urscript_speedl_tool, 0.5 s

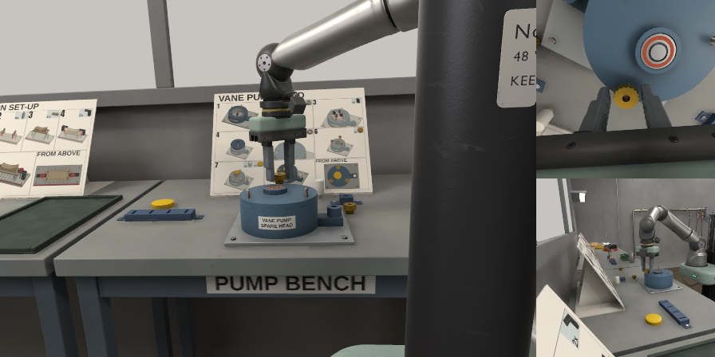R 17 174 796, 0 100 0, -87 0 -49, 35. Camera 272, -1 22 97, 100 4 0

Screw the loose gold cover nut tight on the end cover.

speedl(in_tool([0.000, 0.000, 0.001, 0.00, 0.00, 2.10]), a=5)
rq_move(255)
